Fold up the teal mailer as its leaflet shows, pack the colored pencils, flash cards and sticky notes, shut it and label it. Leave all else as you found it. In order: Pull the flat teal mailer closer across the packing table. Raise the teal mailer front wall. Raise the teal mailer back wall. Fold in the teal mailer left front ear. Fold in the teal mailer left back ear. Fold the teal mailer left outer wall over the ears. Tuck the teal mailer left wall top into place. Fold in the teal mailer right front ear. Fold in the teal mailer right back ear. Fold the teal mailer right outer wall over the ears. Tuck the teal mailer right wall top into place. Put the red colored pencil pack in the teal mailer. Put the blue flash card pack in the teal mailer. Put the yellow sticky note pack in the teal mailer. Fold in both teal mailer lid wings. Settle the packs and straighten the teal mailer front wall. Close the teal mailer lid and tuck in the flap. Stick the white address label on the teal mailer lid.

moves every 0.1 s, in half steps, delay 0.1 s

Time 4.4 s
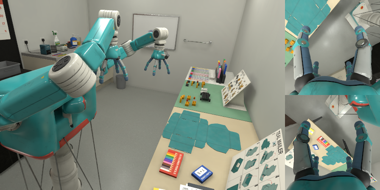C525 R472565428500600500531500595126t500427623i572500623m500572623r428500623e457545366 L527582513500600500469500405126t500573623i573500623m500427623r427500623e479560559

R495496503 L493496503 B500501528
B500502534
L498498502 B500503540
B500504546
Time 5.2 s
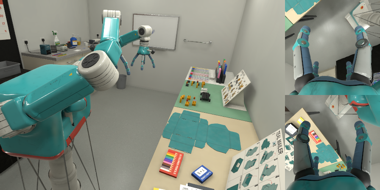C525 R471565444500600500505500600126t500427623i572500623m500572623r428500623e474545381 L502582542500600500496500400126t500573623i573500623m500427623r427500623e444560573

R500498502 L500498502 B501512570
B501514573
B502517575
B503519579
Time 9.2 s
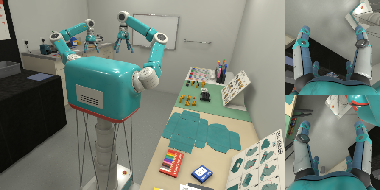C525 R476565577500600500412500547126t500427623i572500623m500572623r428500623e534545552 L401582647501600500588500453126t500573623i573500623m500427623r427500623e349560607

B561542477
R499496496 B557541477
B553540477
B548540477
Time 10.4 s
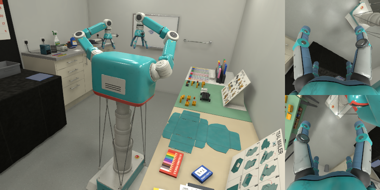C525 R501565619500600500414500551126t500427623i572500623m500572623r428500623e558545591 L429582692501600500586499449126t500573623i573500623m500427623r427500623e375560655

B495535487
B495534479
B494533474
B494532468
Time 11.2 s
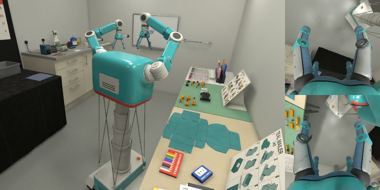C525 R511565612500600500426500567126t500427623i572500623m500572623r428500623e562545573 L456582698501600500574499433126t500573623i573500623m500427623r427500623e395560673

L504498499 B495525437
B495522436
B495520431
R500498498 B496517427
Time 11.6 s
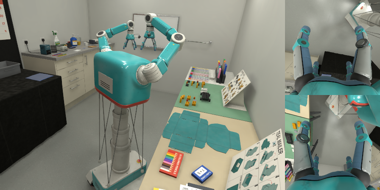C525 R520565603500600500442500581126t500427623i572500623m500572623r428500623e562545555 L484582699501600500559499419126t500573623i573500623m500427623r427500623e420560687

L502498498 B497515425
B497513419
R502498500 B497510417
B498508418
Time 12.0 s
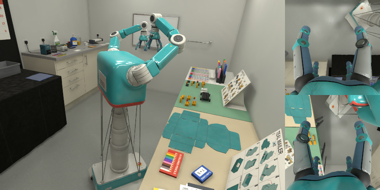C525 R529565591500600500462500593126t500427623i572500623m500572623r428500623e558545534 L516582692501600500538499407126t500573623i573500623m500427623r427500623e451560696

B499505419
L500498500 B500502418
B500500419
B501498420
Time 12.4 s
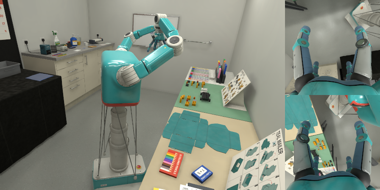C525 R535565577500600500486500599126t500427623i572500623m500572623r428500623e549545515 L547582678500600500514499401126t500573623i573500623m500427623r427500623e484560698

B502495424
B502493427
R500498498 B501491431
B501489436
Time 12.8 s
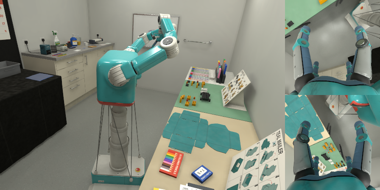C525 R538565563500600500508500600126t500427623i572500623m500572623r428500623e539545500 L572582660500600499492500400126t500573623i573500623m500427623r427500623e515560692

B502486441
B501484448
B500483457
B499481462
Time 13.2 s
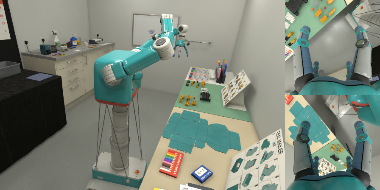C525 R540565552500600500525500597126t500427623i572500623m500572623r428500623e529545489 L591582641500600500475500403126t500573623i573500623m500427623r427500623e540560683

B498479470
L498498502 B497478474
B497477476
B497476480
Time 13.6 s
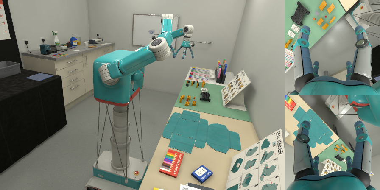C525 R540565548500600500531500595126t500427623i572500623m500572623r428500623e526545486 L596582634500600500469500405126t500573623i573500623m500427623r427500623e548560679

B497475488
hold
R495496503
L496496501
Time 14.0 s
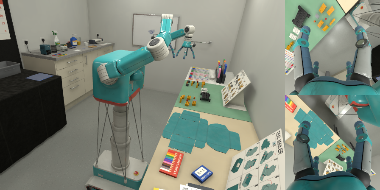C525 R540565547500600500534500594126t500427623i572500623m500572623r428500623e523545485 L598582631500600499467500406126t500573623i573500623m500427623r427500623e551560678

hold
hold
hold
hold
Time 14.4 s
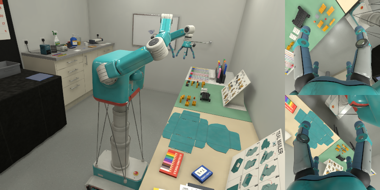C525 R539565547500600500534500594126t500427623i572500623m500572623r428500623e523545485 L598582631500600499466500406126t500573623i573500623m500427623r427500623e551560677

hold
R509518483500514498500t500505500i495500500m500495500r505500500e495496473 L504512474479500504500t500495500i495500500m500505500r505500500 B500500500
R521542463499528496500t500512500i488500500m500488500r512500500e485490447 L514526446458498509500t500488500i488500500m500512500r512500500
R529554448499538496500e477484435 L519532428445494515500t500488500i488500500m500512500r512500500
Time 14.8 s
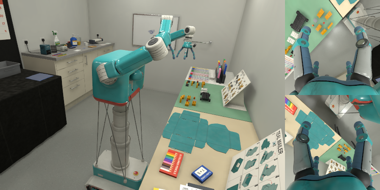C525 R542570543502600500544500590121t500433624i567500624m500567624r433500624e521544479 L599585624497599484467484407121t500568624i567500624m500433624r433500624e552562678

R532562445499542496500t500510499i490500499m500490499r510500499e478492437 L518534420438490520500t500490500i489500500m500511500r511500500
R535570439499548494500t500507499i490500499m500490499r510500499e487512437 L519532414430484528500t500494500i489500500m500511500r511500500
R538578432499552492500t500506500i489500500m500489500r511500500 L522530408425476536500t500495500i489500500m500511500r511500500
R543580426501554492500t500505500i488500500m500488500r512500500 L528526409426468542500t500495500i489500500m500511500r511500500
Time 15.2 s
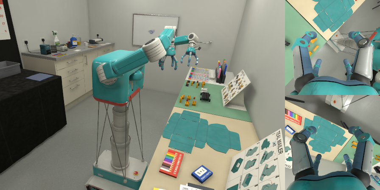C525 R550586529506600498573497569097t500444623i554500623m500554623r446500623e518546466 L603592604482575437487434426097t500557624i554500624m500446624r446500624e555570678

R543582428501554492500t500505500i487500500m500487500r513500500 L531522414429462547500t500494500i489500500m500511500r511500500
R540580432501552492500t500507500i488500500m500488500r512500500 L536522423436456552500t500493500i489500500m500511500r511500500
R538576432502552490500t500508500i488500500m500488500r512500500 L539522430441454557500t500492500i488500500m500512500r512500500
R539576430502552490500t500509500i488500500m500488500r512500500 L543524436445452561500t500491500i488500500m500512500r512500500
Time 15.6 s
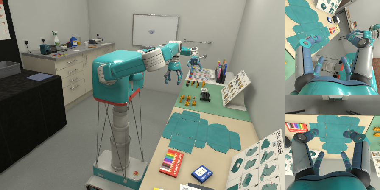C525 R559604513511599496594491534076t500451623i540500623m500540623r460500623e516555454 L611596586487528405537412469076t500549624i541500624m500459624r459500624e558583677

R538576432503550492500t500509500i488500500m500488500r512500500 L549528441450450564500t500491500i488500500m500512500r512500500e507560495
R538574435505548493500t500512500i488500500m500488500r512500500 L551534450458448568500t500490500i487500500m500513500r513500500e505558493
R538572435504548490500t500512500i495500500m500495500r505500500 L553542454463446571500t500488500i494500500m500506500r506500500
R537570437504548489500t500512500i495500500m500495500r505500500 L554548459467446571500t500487500i494500500m500506500r506500500
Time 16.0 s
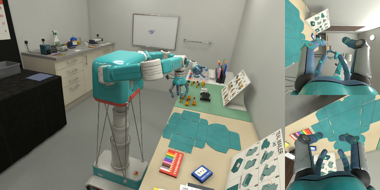C525 R568621498515599494599485497050t500464623i528500623m500528623r472500623e514564446 L624603574520497402580442518051t500537624i528500624m500472624r472500624e560597675

R535572439506548491500t500509500i499500500m500499500r501500500 L553560463471446572500i498500499m500502499r502500499
R537572437506546491500t500506498i486500496m500486496r514500496 L551568466475444575500t500492497i485500495m500515495r515500495
R537570437506546491500t500502500i498500500m500498500r502500500 L546574471481444576500t500496500i498500500m500502500r502500500
R535568439506546491500t500506498i491500497m500491497r509500497 L539580474487446577500t500492497i490500496m500510496r510500496
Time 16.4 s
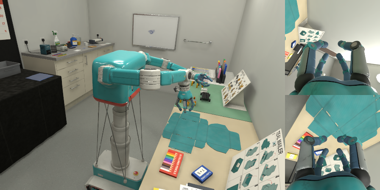C525 R576638484519598492590479461034t500473622i520500622m500520622r480500622e513574441 L636619567558503419581498558032t500526622i520500621m500480621r480500621e560616668

R533566441508544489500t500515494i482500491m500482491r518500491 L533588475491446578500t500485495i483500492m500517492r517500492
R533566441508544489500t500501500i499500500m500499500r500500499 L522594477497446579500t500500501i505500501m500495501r495500501
R535566441508544489500t500497502i509500503m500509503r491500503 L514598480500444579500
R534566445508542491500 L505598481507446578500
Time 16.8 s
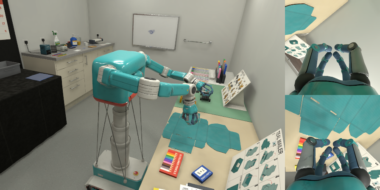C525 R584653470524597490570476433024t500478621i516500620m500516620r484500620e512584438 L642640562573541445540540583025t500521622i518500621m500482621r482500621e563629651

R532564445508540491500t500497502i509500503m500509503 L497598481513448579500
R530558446508538489500 L487592483515452576500
R526554454508534491500 L478584484518458572500
R521542463507528493500e505528509 L474568487519464564500
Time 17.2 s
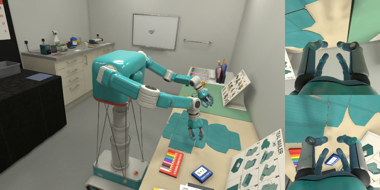C525 R591667458527596489546477414036t500475623i524500623m500524623r475500623e513595439 L639663558549583475484537592035t500524623i525500623m500475623r475500623e569628629

R517532471505522493500 L473552489519472554500
R509516483503512496500 L483528495511484530500
R501504496500504498500 L492506499504494511500
hold
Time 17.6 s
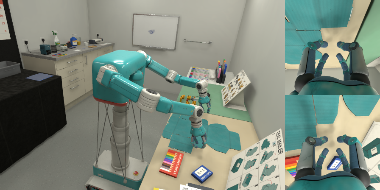C525 R594672454529595489536479409036t500475623i524500623m500524623r475500623e513597440 L635671557528595488464522591035t500524623i525500623m500475623r475500623e571625616

R496496499 L500496500
L500498500500502498500
hold
hold
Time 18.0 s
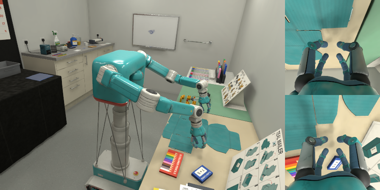C525 R594672454529595489536478409036t500475623i524500623m500524623r475500623e513597440 L635671556528595488465522591035t500524623i525500623m500475623r475500623e571625616

hold
hold
R500494502 L498494500
R498492502 L498494502
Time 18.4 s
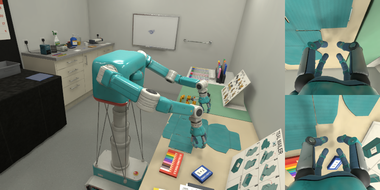C525 R594672454529595488536478409036t500475623i524500623m500524623r475500623e513597440 L635671556528595488465522591035t500524623i525500623m500475623r475500623e571625616

R498494502 L498494502
hold
hold
R500518502 L498514498
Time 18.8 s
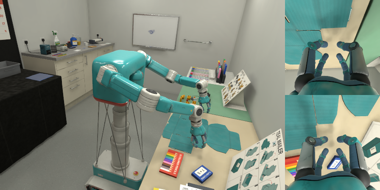C525 R594671454529595489536478409036t500475623i524500623m500524623r475500623e513597440 L635671557529595488465522591035t500524623i525500623m500475623r475500623e571625617

R502540502 L499530496
R500546502 L496536497
R498540502500502500500 L496532501
R493528503 L491526503
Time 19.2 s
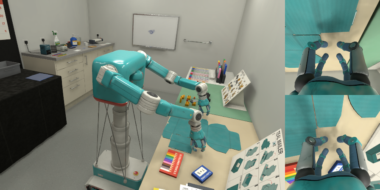C525 R594680455529595489536478409036t500475623i524500623m500524623r475500623e514602442 L635677556528595488465522591035t500524623i525500623m500475623r475500623e570626615

R491518505 L489518504
R493508503 L493508503
hold
Rt500498501r499500501
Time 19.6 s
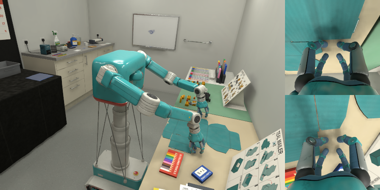C525 R593683455529595488535478409034t500477622i524500623m500524623r476500622e514604443 L634681557529595488465522591035t500524623i525500623m500475623r475500623e569629616

Rt500497501
R491504503 L494496501
R472504509500498500500 L470498509
R450502518t500496501r498500501e480486472 L444498521500498500500
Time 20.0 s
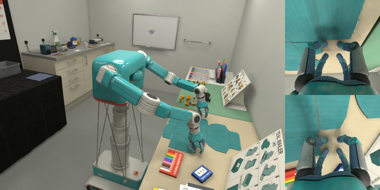C525 R591683456529595489536478409034t500478622i524500623m500524623r478500622e512604441 L631681557529595488465522591036t500524623i524500622m500475623r475500623e568630619

R428502526500496502500t500495502r496500502 L422498531500496500500
R418502530 L409498535500496500500
R414502530500496500500t500495502r496500502 L405498534500496500500t500501500
R418502528500496500500t500495502r496500501 L409498531500496500500
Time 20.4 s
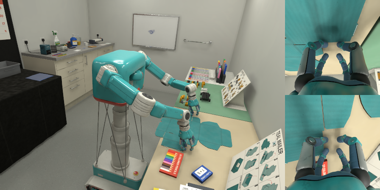C525 R576683462530595489538478410035t500476623i524500623m500524623r477500623e505601433 L613681565529595489462522590035t500524623i524500622m500475623r475500623e561639633

R433502523500496502500r496500501 L427500526
R452500518r496500501 L450498520500498502500
R476492510r496500501 L476490510i501500501
R491482503t500496501e499484496 L494480499
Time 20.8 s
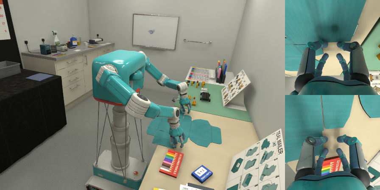C525 R566682466529595490540478411038t500474624i524500623m500524623r474500624e501600429 L601681569529595490460522589036t500525623i525500623m500475623r475500623e557642640

R487466502506498501500t500499500r500500499e490474488 L488466486504500511500
R472454507516498503500t500502499r502500499e474468477 L468458474508500524500
R453452512524500504500t500503499r503500499 L444458458512500537500i499500500e534468443
R442456516527498507500t500503499 L433464452515500543500e541456438
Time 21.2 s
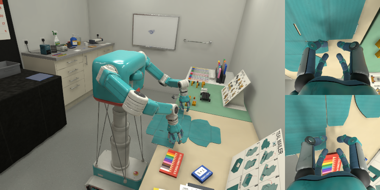C525 R561675468528596498541486410038t500473624i524500623m500524623r474500623e498595427 L596674565517598493458513590036t500525623i525500623m500475623r475500623e560640636

R461472512519498505500 L457476468511498528500e528468458
R487490506 Le511490486
L498498502500500502500
hold
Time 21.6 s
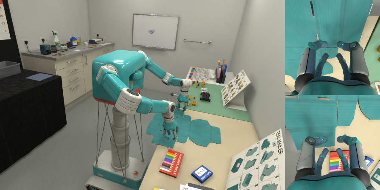C525 R555671470525596509542497409036t500475623i524500623m500524623r475500623e491592422 L588671560500600500457500590036t500525623i525500623m500475623r475500623e566634627

L498496500
hold
R498498500 L498498500
R498500498 L498500500
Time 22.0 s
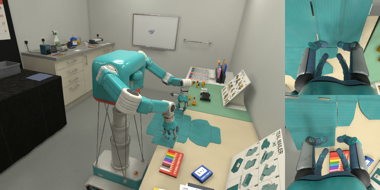C525 R555671470525596509542497409036t500475623i524500623m500524623r475500623e491591422 L588670560500600500457500590036t500525623i525500623m500475623r475500623e565634627

hold
hold
hold
R463486512521502498500t500498500i502500500m500502500r498500500 L483500467t500508500i509500500m500492501r492500501e512482480
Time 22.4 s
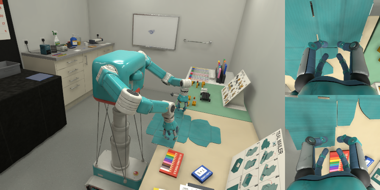C525 R555671470525596509542497409036t500475623i524500623m500524623r475500623e491592422 L588671560500600500457500590036t500525623i525500623m500475623r475500623e565634627

R425472525542504493500 L465504431t500517500i517500500m500483501r483500501e520468455
R399466531554506491500 L455506411t500524500i524500500m500476500r476500500e510480433
R390466538560506494500 L451512408t500520500i521500500m500479500r479500500e494500420
R395470543562506494500 L457518419
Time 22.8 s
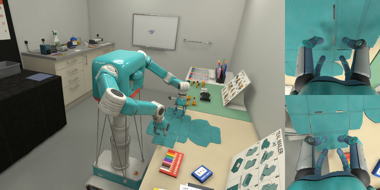C525 R535665478531585542539530413040t500473623i526500623m500526623r473500623e468588414 L579673542499600500457500590078t500547624i545500624m500455624r455500624e567631613

R407480543558508494500 L468518440
R438494542542512491500 L480516464
R466506543526512490500 L491514484
R476512545520512489500 L495512493
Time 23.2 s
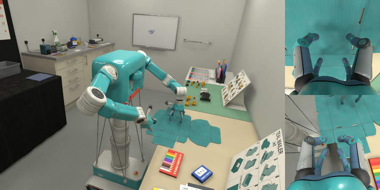C525 R521663487540565564535554423040t500473623i526500623m500526623r473500623e453590413 L574677533499600500457500590089t500552624i551500624m500449624r449500624e564632605

R478514545520512489500e487540502 L495512493
R478514545520510489500e475564504 L495510495
R485512542516510489500e453588514 L496508497
R492512537512512490500e442594520 L500504500
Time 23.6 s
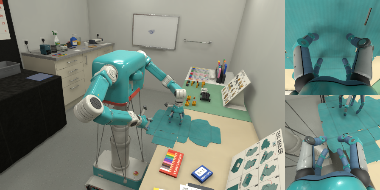C525 R517666497550552569534561429040t500473623i526500623m500526623r473500623e447603415 L573680532499600500457500590090t500552624i551500624m500449624r449500624e563633604

R494514534510512490500 L500504502500502498500
R494514534510510490500 L500504502
R492514535510510490500 L498506502500500500500
R492514535510512490500 L498506502
